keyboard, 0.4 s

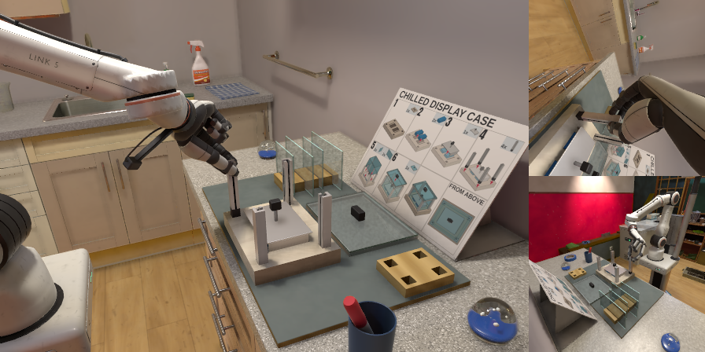R -99 349 814, 60 76 25, -38 0 92, 13, tips 21 49 176, 33 83 178, 8 83 177, -15 61 79, -32 60 72. Base. Camera 1430, -2 42 91, 100 6 0

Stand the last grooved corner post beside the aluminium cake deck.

> f9 x13
